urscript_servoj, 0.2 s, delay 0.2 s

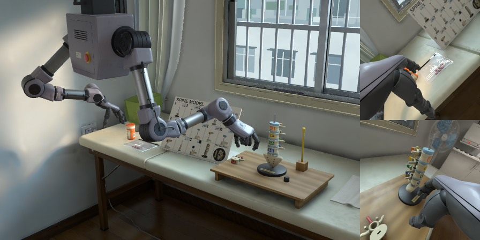R joints -6 18 104 -13 -70 74, 458 -437 177, 24 10 -97, 48 -87 3, 58, tips 15 9 125, 24 82 126, 5 83 125, -11 40 66, -27 38 59. L joints -53 13 133 0 -43 13, 200 305 145, 0 0 -100, -100 0 0, 96, tips 15 12 123, 26 -105 124, 5 -106 125, -16 -106 122, -40 -102 103. Torso joints 470. Base. Camera -850 -1684 866, 57 76 -30, 80 -61 -1
servoj([-0.0998, 0.3217, 1.8110, -0.2193, -1.2134, 1.2922]) # right
rq_move(100) # right
set_thumb([0.015, 0.009, 0.125]) # right
set_index([0.024, 0.082, 0.126]) # right
set_middle([0.005, 0.083, 0.125]) # right
set_ring([-0.011, 0.040, 0.066]) # right
set_little([-0.027, 0.038, 0.059]) # right
servoj([-0.9301, 0.2284, 2.3242, -0.0066, -0.7489, 0.2324]) # left
rq_move(0) # left
set_thumb([0.015, 0.012, 0.123]) # left
set_index([0.026, -0.105, 0.124]) # left
set_middle([0.005, -0.106, 0.125]) # left
set_ring([-0.016, -0.106, 0.122]) # left
set_little([-0.040, -0.102, 0.103]) # left
set_torso([0.470])
set_base([0.000, 0.000, 0.0000])

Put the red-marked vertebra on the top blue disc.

servoj([-0.0658, 0.0237, 1.6678, -0.5707, -1.1415, 1.5255]) # right
rq_move(107) # right
set_thumb([0.015, 0.011, 0.125]) # right
set_index([0.024, 0.082, 0.125]) # right
set_middle([0.005, 0.082, 0.125]) # right
set_ring([-0.011, 0.040, 0.067]) # right
set_little([-0.027, 0.038, 0.060]) # right
servoj([-0.9297, 0.2303, 2.3239, -0.0036, -0.7478, 0.2333]) # left
